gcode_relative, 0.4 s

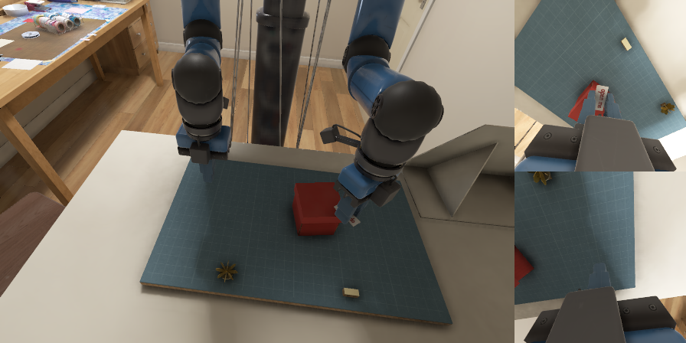R 482 -114 114, 0 0 -100, 1 -100 0, 0. L 552 177 141, 1 0 -100, 64 -77 0, 20. Base. Camera 849 11 537, -68 -3 -73, -12 99 6

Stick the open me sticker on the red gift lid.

T1 G91 G1 X-0.7 Y-0.2 Z-3.0 A-0.3 B-0.4 C0.1 S0.0
T2 G91 G1 X-49.7 Y-13.3 Z-6.8 A-0.1 B-0.2 C-24.0 S16.7
